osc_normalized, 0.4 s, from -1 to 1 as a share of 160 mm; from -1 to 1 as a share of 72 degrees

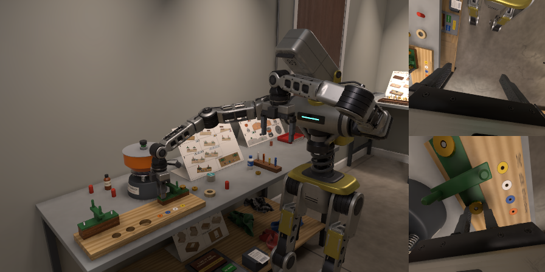R 520 -473 75, 0 0 -100, 20 98 0, 27. L 277 -38 392, 0 0 -100, 0 100 0, 110. Base. Camera 1245 638 773, -63 -71 -31, -74 67 -3

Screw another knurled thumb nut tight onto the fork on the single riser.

[0.005, -0.003, -0.001, -0.004, 0.004, -0.662, 1.00, 0.000, 0.000, 0.000, 0.000, 0.000, 0.000, -1.00, -0.001, -0.001, -0.001]
